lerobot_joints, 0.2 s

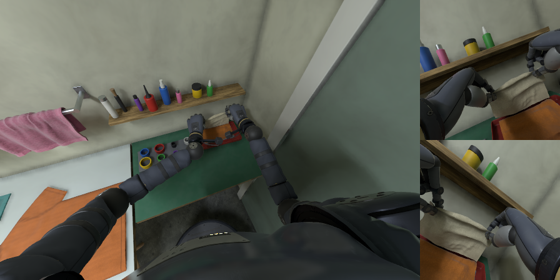R joints 8 14 -4 98 19 -23 -1, 645 -235 131, 70 12 -71, 71 5 70, 0, tips 15 46 123, 16 59 124, 7 45 62, -10 43 56, -22 42 51. L joints 39 8 -71 81 -45 -51 102, 626 -99 127, 68 -33 -66, -71 -5 -71, 0, tips 17 -39 125, 18 -53 126, 6 -45 63, -10 -43 56, -22 -42 51. Torso joints 730. Base. Camera 122 -17 653, 58 -14 -81, -23 -97 0
{"right_j1.pos": 7.8, "right_j2.pos": 14.0, "right_j3.pos": -3.7, "right_j4.pos": 97.9, "right_j5.pos": 19.2, "right_j6.pos": -22.7, "right_j7.pos": -1.2, "right_grip.pos": 0, "right_thumb_x.pos": 15.0, "right_thumb_y.pos": 45.7, "right_thumb_z.pos": 122.6, "right_index_x.pos": 15.9, "right_index_y.pos": 59.3, "right_index_z.pos": 123.9, "right_middle_x.pos": 6.6, "right_middle_y.pos": 44.9, "right_middle_z.pos": 62.4, "right_ring_x.pos": -10.0, "right_ring_y.pos": 43.1, "right_ring_z.pos": 55.8, "right_little_x.pos": -22.0, "right_little_y.pos": 42.0, "right_little_z.pos": 50.7, "left_j1.pos": 38.7, "left_j2.pos": 7.8, "left_j3.pos": -71.2, "left_j4.pos": 81.4, "left_j5.pos": -44.6, "left_j6.pos": -51.4, "left_j7.pos": 102.2, "left_grip.pos": 0, "left_thumb_x.pos": 16.6, "left_thumb_y.pos": -39.3, "left_thumb_z.pos": 125.0, "left_index_x.pos": 18.3, "left_index_y.pos": -53.4, "left_index_z.pos": 126.3, "left_middle_x.pos": 6.5, "left_middle_y.pos": -45.0, "left_middle_z.pos": 62.5, "left_ring_x.pos": -10.5, "left_ring_y.pos": -42.9, "left_ring_z.pos": 55.8, "left_little_x.pos": -22.1, "left_little_y.pos": -41.8, "left_little_z.pos": 50.6, "t1.pos": 730.5, "forward.pos": 0.0, "left.pos": 0.0, "turn_left.pos": 0.0}

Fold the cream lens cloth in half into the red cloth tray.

{"right_j1.pos": 7.8, "right_j2.pos": 14.0, "right_j3.pos": -3.7, "right_j4.pos": 97.9, "right_j5.pos": 19.2, "right_j6.pos": -22.7, "right_j7.pos": -1.2, "right_grip.pos": 0, "right_thumb_x.pos": 18.0, "right_thumb_y.pos": 64.1, "right_thumb_z.pos": 113.8, "right_index_x.pos": 19.3, "right_index_y.pos": 42.0, "right_index_z.pos": 116.4, "right_middle_x.pos": 6.6, "right_middle_y.pos": 44.9, "right_middle_z.pos": 62.4, "right_ring_x.pos": -10.2, "right_ring_y.pos": 43.3, "right_ring_z.pos": 55.7, "right_little_x.pos": -21.6, "right_little_y.pos": 42.0, "right_little_z.pos": 50.6, "left_j1.pos": 38.7, "left_j2.pos": 7.8, "left_j3.pos": -71.2, "left_j4.pos": 81.4, "left_j5.pos": -44.6, "left_j6.pos": -51.4, "left_j7.pos": 102.1, "left_grip.pos": 0, "left_thumb_x.pos": 16.4, "left_thumb_y.pos": -52.5, "left_thumb_z.pos": 120.6, "left_index_x.pos": 19.2, "left_index_y.pos": -38.8, "left_index_z.pos": 121.2, "left_middle_x.pos": 6.5, "left_middle_y.pos": -44.7, "left_middle_z.pos": 62.6, "left_ring_x.pos": -10.7, "left_ring_y.pos": -43.2, "left_ring_z.pos": 55.6, "left_little_x.pos": -21.6, "left_little_y.pos": -41.4, "left_little_z.pos": 50.5, "t1.pos": 730.5, "forward.pos": 0.0, "left.pos": 0.0, "turn_left.pos": 0.0}
